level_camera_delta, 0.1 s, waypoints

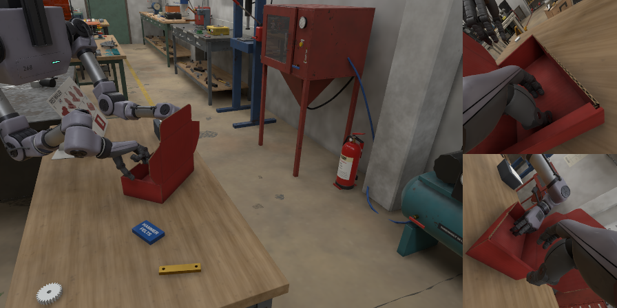R -305 534 937, 46 89 8, 42 -29 86, 62, tips 15 8 125, 24 86 125, 5 85 125, -11 40 66, -27 38 59. L -253 650 1120, 0 100 -2, 33 1 94, 39, tips 19 -20 123, 23 -73 125, 5 -75 125, -11 -40 64, -27 -37 59. Base. Camera 1447, 1 45 89, 100 -1 0

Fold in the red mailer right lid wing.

R508459485533509514499t500500500i500499500m500501500r500500500l500500500 L494516500498501501503t496501501i500497501m500500500r500500499l500500500 B500500500
